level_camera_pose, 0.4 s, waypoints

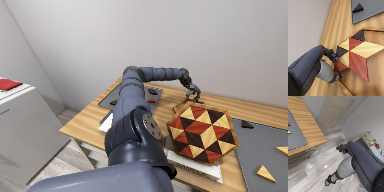R 577 184 -202, 0 100 0, 98 0 18, 96, tips 15 -12 123, 21 106 124, 4 106 125, -13 107 122, -28 104 102. L 333 481 586, 0 100 0, -99 0 -13, 37, tips 16 -20 125, 24 -72 126, 6 -72 126, -10 -41 61, -21 -40 55. Base. Head 80 37. Camera 525, 0 61 80, 100 0 0
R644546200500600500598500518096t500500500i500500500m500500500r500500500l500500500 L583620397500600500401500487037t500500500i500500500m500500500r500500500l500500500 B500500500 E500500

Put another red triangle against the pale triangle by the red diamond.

L583621397503600501401503487022t500498500i500502499m501502499r500500502l501501502 B500500501 E496499
